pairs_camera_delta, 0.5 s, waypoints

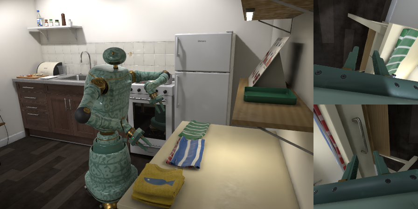R -57 267 1436, 77 63 -11, -54 73 43, 37. L 38 50 1809, 45 89 6, 81 -38 -45, 34. Base. Camera 1392, -2 -96 -27

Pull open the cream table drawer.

R: position x=+4 y=+27 z=-20 rotation rx=-3.2 ry=+2.5 rz=-8.7 | L: position x=+0 y=+0 z=+0 | base forward=+0 left=+0 turn_left=+0.0
